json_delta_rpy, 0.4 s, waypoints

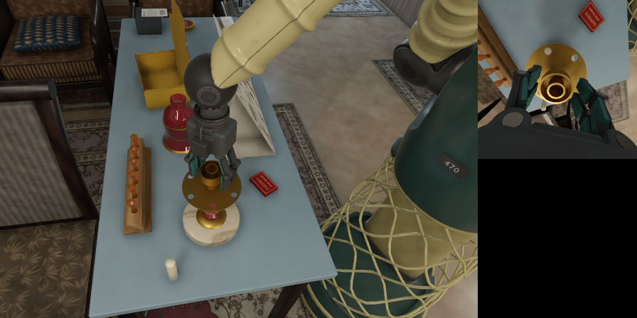R 641 -270 216, -1 2 -100, -50 87 3, 66. Base. Camera 850 91 747, -40 -52 -76, -84 53 7

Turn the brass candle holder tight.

{"arm": {"position": {"x": 0.2, "y": 0.5, "z": -1.6}, "rotation": {"roll": 0.2, "pitch": -0.6, "yaw": 24.6}}}
